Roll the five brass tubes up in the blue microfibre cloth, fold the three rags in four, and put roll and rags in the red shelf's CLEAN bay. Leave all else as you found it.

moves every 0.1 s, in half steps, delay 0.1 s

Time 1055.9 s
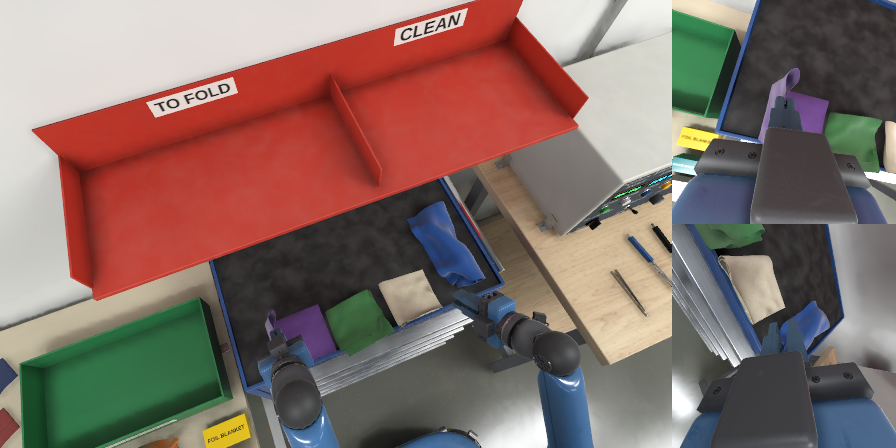C564 R566722311449562560491427568013e619729213 L467723290467573560588502547002e510726194

L533514515489500529500
L535518515489500529500
L535518513488500527500
L529514509490500523500
L521510508493500517500
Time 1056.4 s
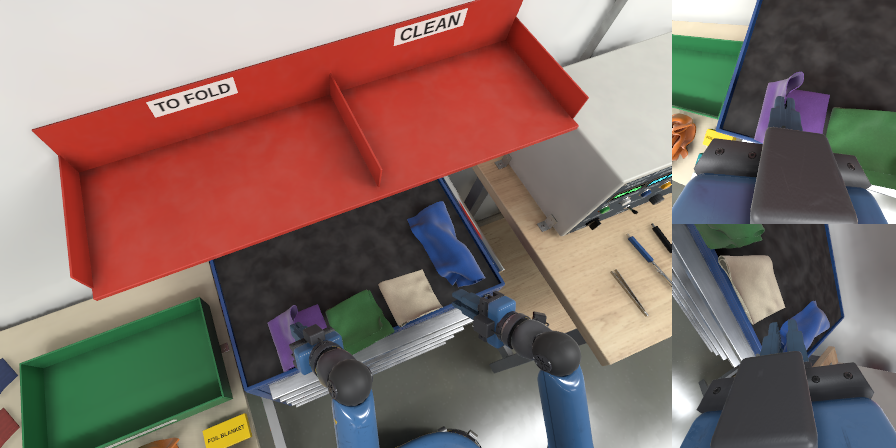C564 R566722311449562560491427568013e619729213 L477728294448568552584531545002e516726194

L510506505497500508500
hold
hold
hold
hold
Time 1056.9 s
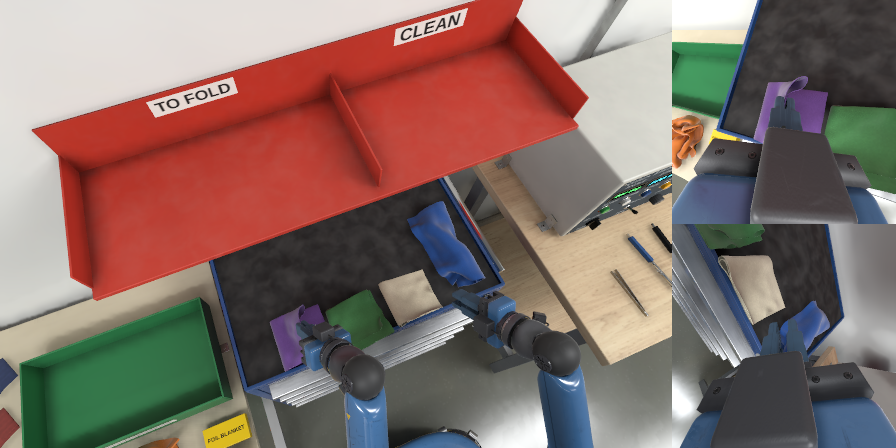C564 R566722311449562560491427568013e619729213 L479729295444566550582536544002e518726194

L502498500500500502500
hold
hold
hold
hold
hold
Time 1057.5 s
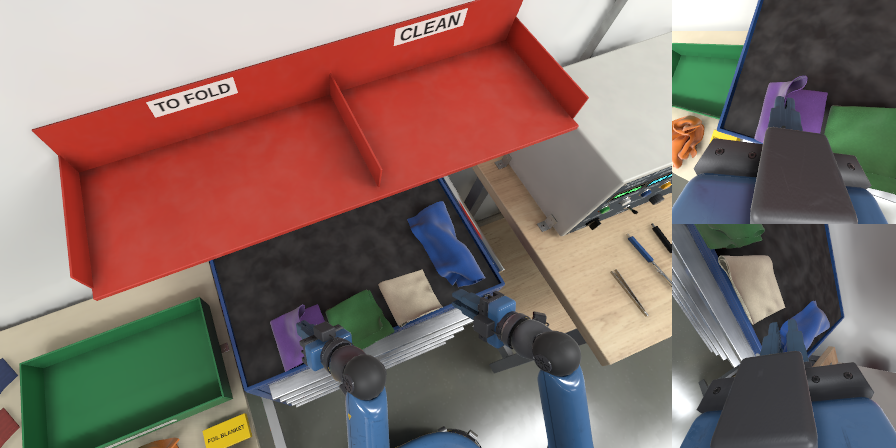C564 R566722311449562560491427568013e619729213 L479729295443565550582537544002e518726194

hold
hold
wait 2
L506506501498500502500
L512512503497500506500
L519520506497500508500
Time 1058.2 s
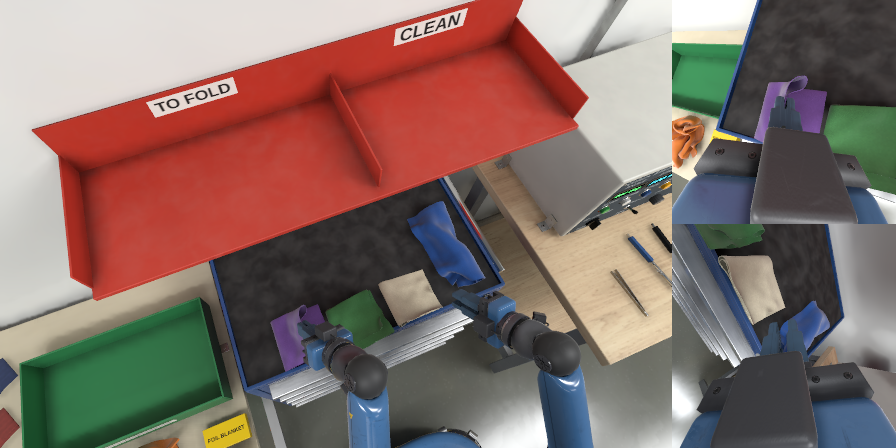C564 R566722311449562560491427568013e619729213 L480730295442565549581539544002e518726194

L523524508497502510500
L523526508495502510500
L523528508495500510500
L521532506497500510500
L518532504497500508500
